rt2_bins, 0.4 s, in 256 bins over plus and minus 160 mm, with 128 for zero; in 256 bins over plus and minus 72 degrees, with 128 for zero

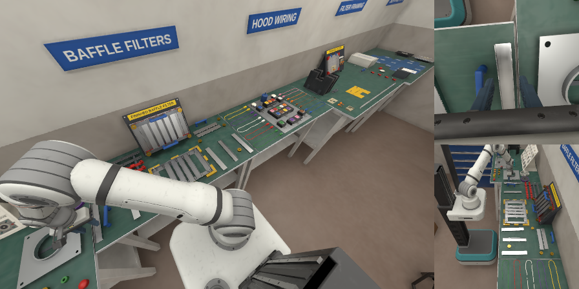R 401 495 58, -1 0 -100, 0 100 0, 40. Base. Camera -12 108 769, 53 -36 -77, -56 -83 0

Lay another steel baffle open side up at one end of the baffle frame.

0 161 128 137 128 128 128 162 128 128 128
